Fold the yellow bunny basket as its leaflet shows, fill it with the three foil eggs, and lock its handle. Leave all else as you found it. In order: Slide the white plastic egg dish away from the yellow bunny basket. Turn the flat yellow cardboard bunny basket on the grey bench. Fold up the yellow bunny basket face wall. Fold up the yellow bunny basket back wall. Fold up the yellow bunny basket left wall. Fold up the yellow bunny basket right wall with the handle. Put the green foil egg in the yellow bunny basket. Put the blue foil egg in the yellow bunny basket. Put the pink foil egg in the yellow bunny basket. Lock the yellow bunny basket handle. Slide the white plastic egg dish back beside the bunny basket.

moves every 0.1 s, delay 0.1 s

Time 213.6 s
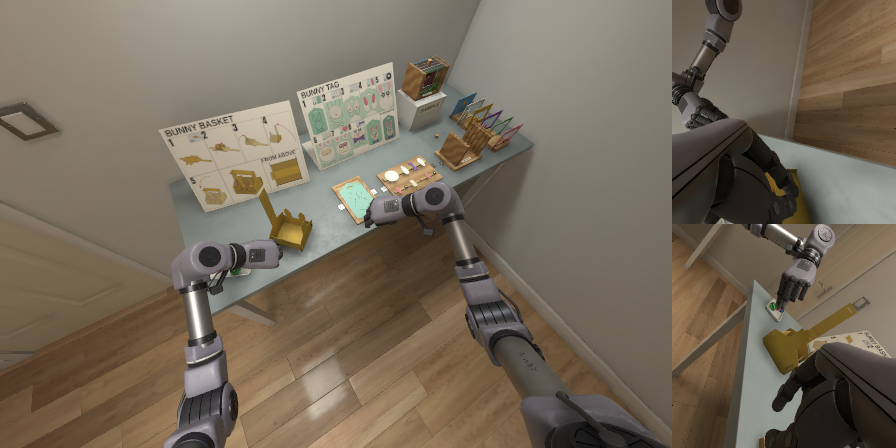C561 R530658336481595524402483491008t515530624i522562626m505544574r489540566l473538560e588638260 L451661310496586550400493505000t513459623i521450625m505456568r488459560l473461555e435647219

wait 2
B500501499
B499506492
B496514481
B494523469
B493531458
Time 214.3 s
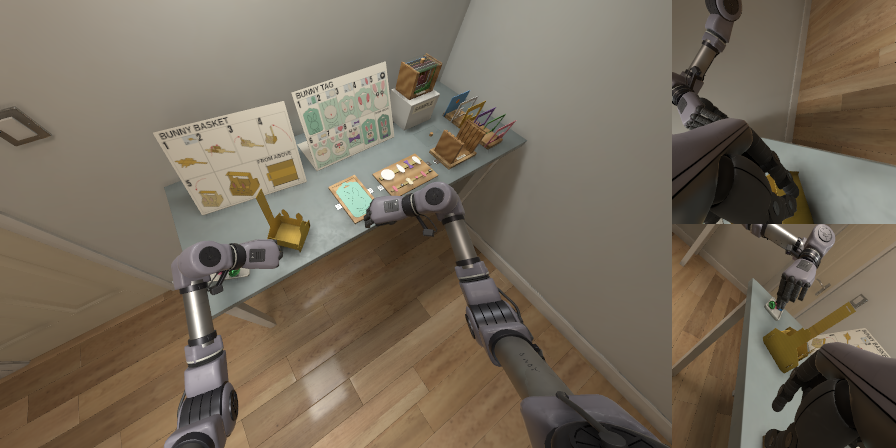C561 R528655339482595525402483493008t515530624i522562626m505544574r489540566l473538560e585635262 L449658315497586550400493507000t513459623i521450625m505456568r488459560l473461555e431643224

B491539448
B490546439
B490550434
B489553429
B489555426
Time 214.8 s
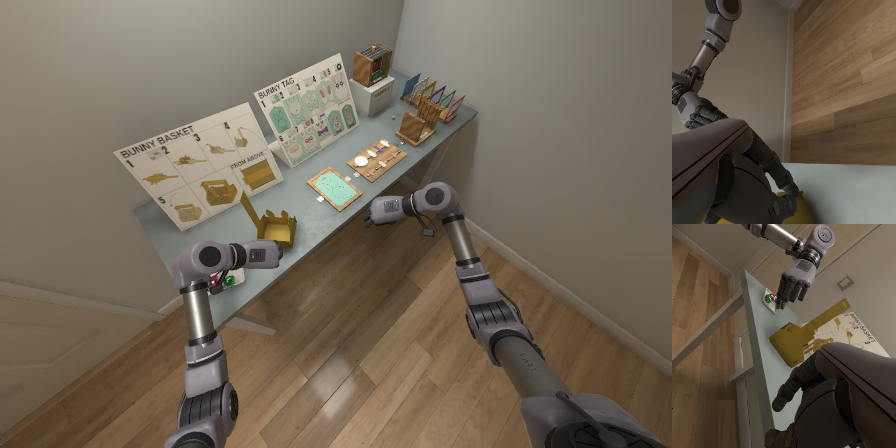C561 R532656333482595525402483496008t515530624i522562626m505544574r489540566l473538560e587636254 L452660311499587550401493510000t513459623i521450625m505456568r488459560l473461555e432645221

Lt501497500 B489558423
B489556425
B489555426
B490551432
B491545439
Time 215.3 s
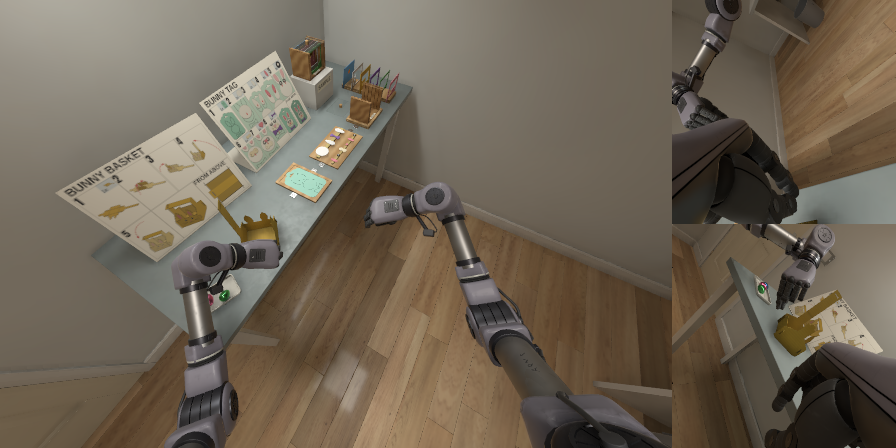C561 R533658337482595525402482495008t515530624i522562626m505544574r489540566l473538560e588638259 L453661315498587550401493509000t513459624i521449625m505456568r488459560l473461555e433646224

B492540445
B493532456
B494525467
B496517478
B498508489
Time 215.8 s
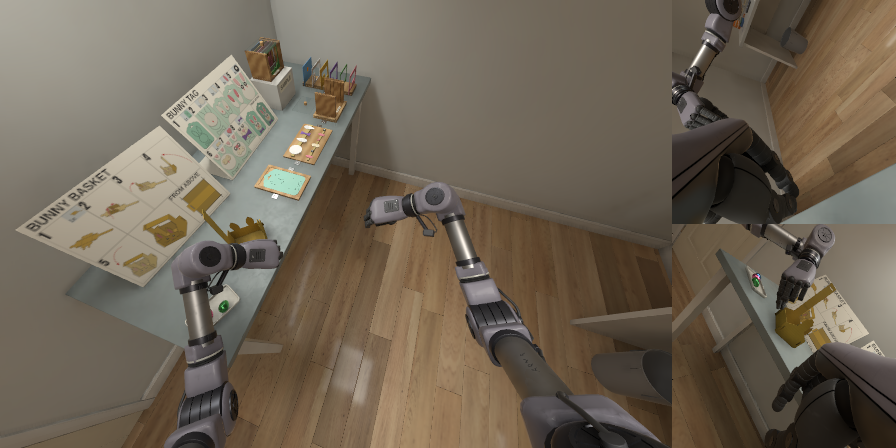C561 R534658339481595524402483492008t515530624i522562626m505544574r489540566l473538560e592638263 L455661314497587550400493506000t513459624i521449625m505456568r488459560l473461555e438646223

hold
hold
hold
hold
hold
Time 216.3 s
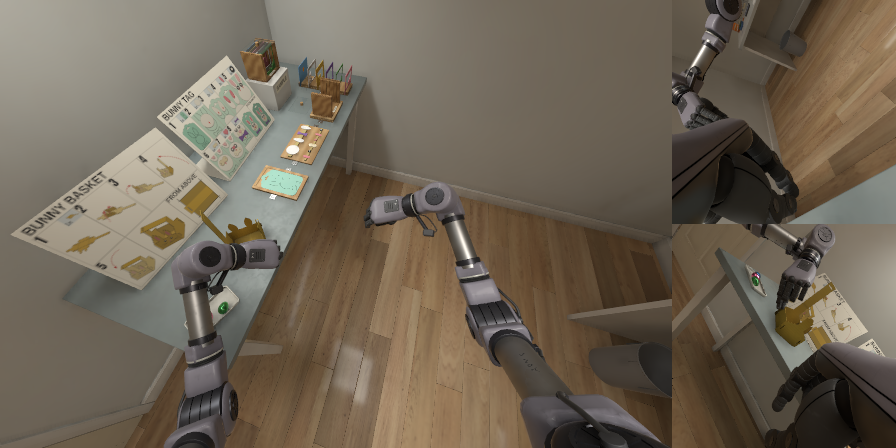C561 R533658340481595524402483490008t515530624i522562626m505544574r489540566l473538560e592638264 L455661314496586550400493504000t513459624i521449625m505456568r488459560l473461555e439646223

hold
R500499500 L500499500
R500494500e500494500 L500493500e500493500
R500485500e500485500 L500485500e500485500
R500478501e500479500 L500479501e500480500
R500476500e500478501 L500476500e500478501
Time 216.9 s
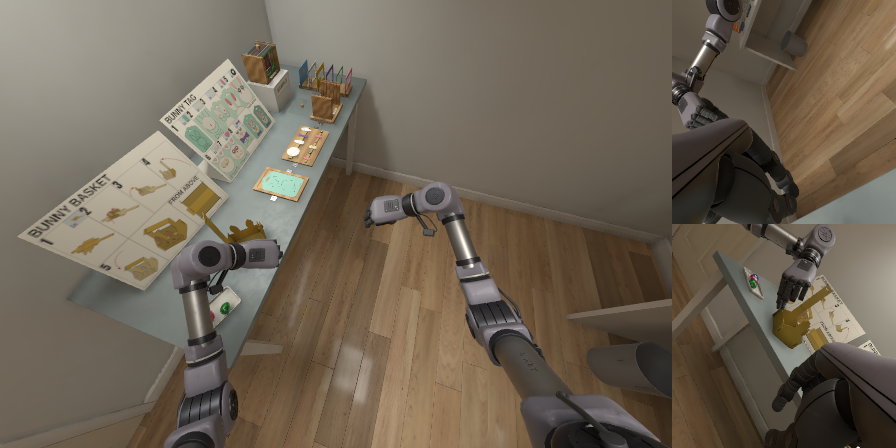C561 R531656339481595524402483490008t515530624i522562626m505544574r489540566l473538560e590636264 L453659312496586550400493504000t513459624i521449625m505456568r488459560l473461555e437644221

R500477500e500479501 L500477500e500479501
R500482500e500481500 L500482500e500481500
R500489500e499485498 L500489500e501485498
Lt501497499
hold
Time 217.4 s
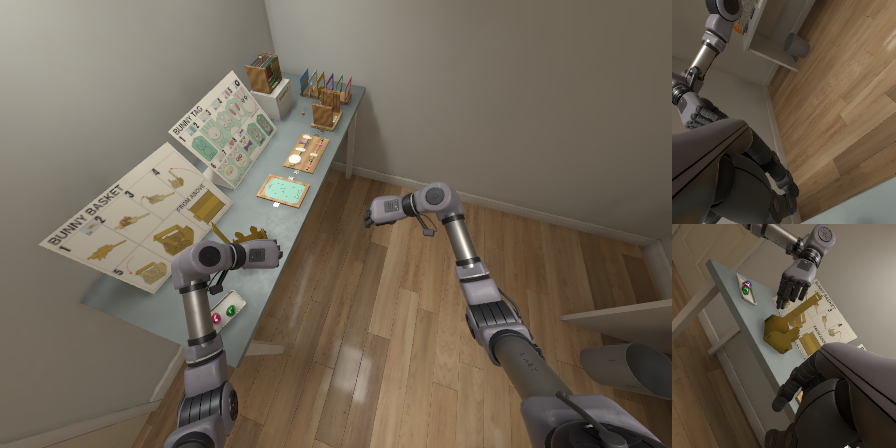C561 R529658341481595525402483492008t515530624i522562626m505544574r489540566l473538560e586638264 L450662316497586550400493506000t513459624i521449625m505456568r488459560l473461555e433646225

hold
hold
hold
L492501493t501500499i500501500
L484503484498500499500t501509501i501491502m500501503r500501503l500501502
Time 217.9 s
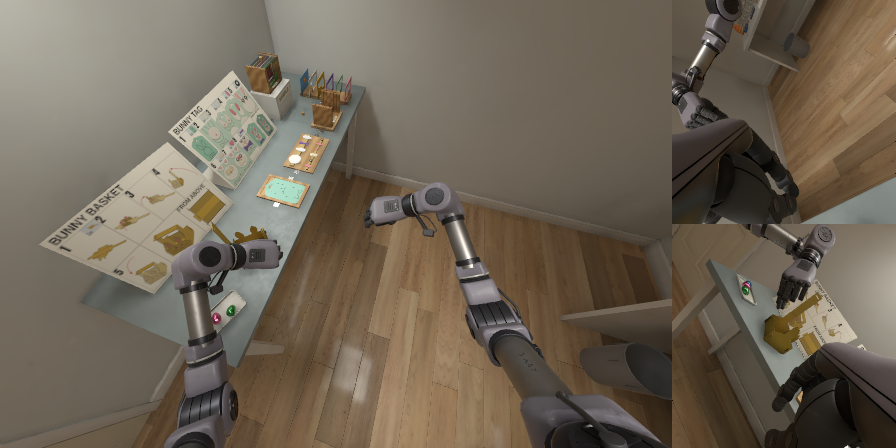C561 R529658341481595525402483492008t515530624i522562626m505544574r489540566l473538560e586639264 L449662315497586550400493506000t513459623i521449625m505456568r488459560l473461555e432647224

L475505476496501497500t501519501i502480501m500501505r500501505l500501504
L468506471494502496500t500521501i502478500m500500505r500501505l500501504
L465507470492502495500t500514500
L465508469490502494500
L467510470489503493500i500499500m500500501
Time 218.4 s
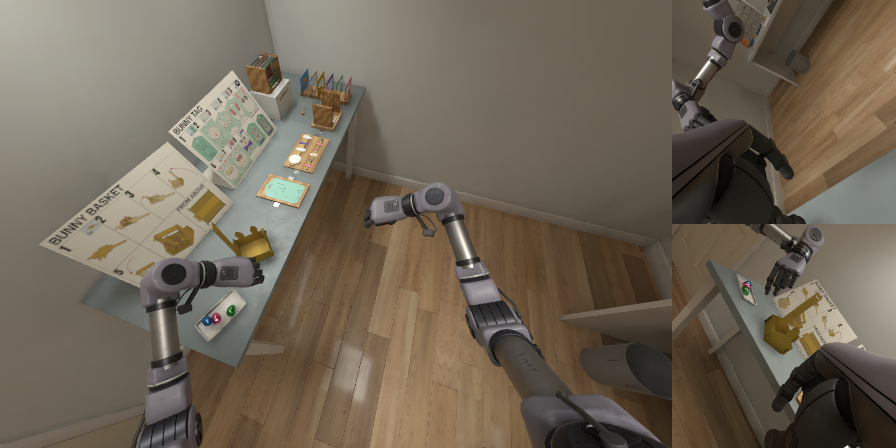C561 R529659341481595524402483492008t515530624i522562626m505544574r489540566l473538560e586639264 L432666300506592539400502509024t514480624i523426626m505456574r489460566l473463559e414644213

L468511472489503492500
L469513473489502492500t501500500
L471516475489502493500t501499500
L475519479490503494500
L482519485492502496500
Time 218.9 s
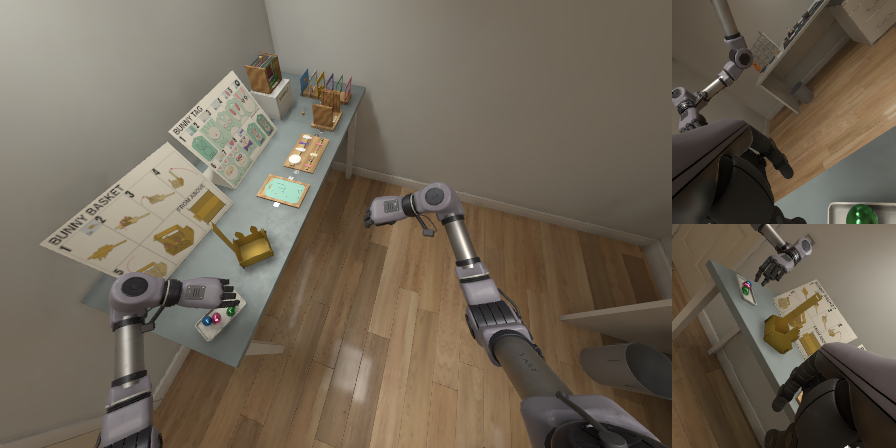C561 R529659341481595524402483492008t515530624i522562626m505544574r489540566l473538560e586639264 L416674285521596519402519512024t515480624i523427626m505456574r489460566l473463559e404639209

L490516491495501498500
L496511495
L499506499
hold
hold
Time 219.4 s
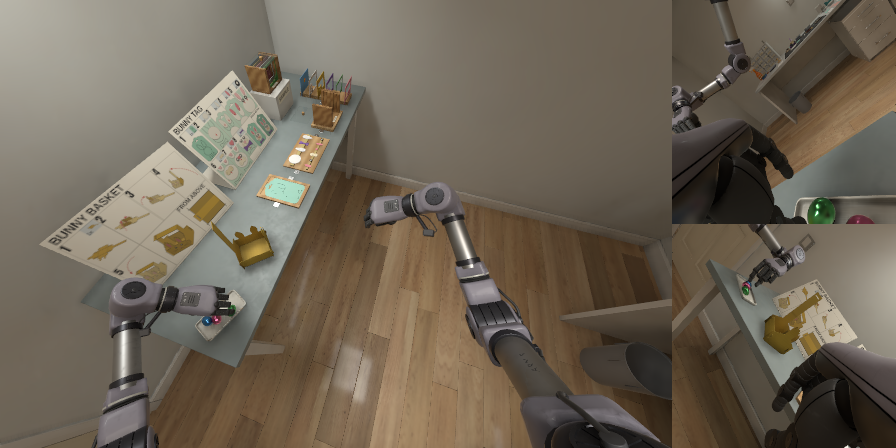C561 R529659341481595524402483492008t515530624i522562626m505544574r489540566l473538560e586639264 L413679282523596514403521512024t515480624i523427626m505456574r489460566l473463559e403639209

L500499500
hold
hold
L500505500500500502500
L500510500501500504500
